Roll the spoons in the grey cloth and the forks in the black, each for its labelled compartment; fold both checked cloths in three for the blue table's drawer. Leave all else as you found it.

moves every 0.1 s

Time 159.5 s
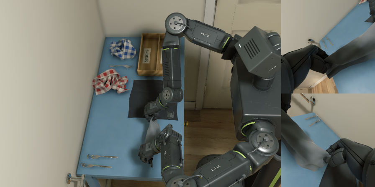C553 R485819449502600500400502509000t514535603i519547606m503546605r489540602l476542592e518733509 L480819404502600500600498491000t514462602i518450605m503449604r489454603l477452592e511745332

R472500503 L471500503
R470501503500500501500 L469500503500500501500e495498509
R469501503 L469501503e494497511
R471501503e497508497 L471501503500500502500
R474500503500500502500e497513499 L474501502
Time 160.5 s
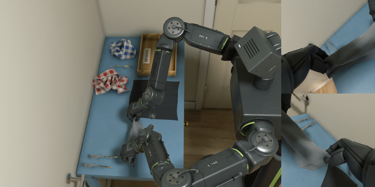C553 R466821450500600500400500509000t514535603i519547606m503546605r489540602l476542592e516738508 L461821405500600500600500491000t514462601i518450605m503449604r489454603l477452592e508745338

R504507500 L504507500
R505508500 L505508500
R506509500 L505508499
R506509500 L506508499
R506508500 L506509499
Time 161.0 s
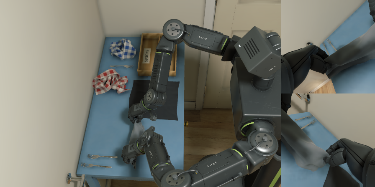C553 R467825450500600500400500509000t514535603i519547606m503546605r489540602l476542592e516740508 L462825405500600500600500491000t514462601i518450605m503449604r489454603l477452592e508747338

R507508500 L507509500
R509508499 L508509500500500501500
R510509499500500501500 L510508499
R512509499500500502500 L512508499500500502500
R513509499500500503500 L513509498500500502500
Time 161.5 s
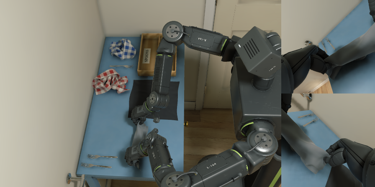C553 R470829450499600500400499509000t514535603i519548606m503546605r489540602l476542592e516743508 L466829405499600500600501491000t514462601i518450605m503449604r489454603l477452592e508750337

R514509499500500503500 L514509499500500503500
R515509499500500503500 L515509499500500503500e501506498
R515508499501500503500 L515508499501500503500
R515507499501500503500 L515507499501500503500
R514507499 L514507499501500503500
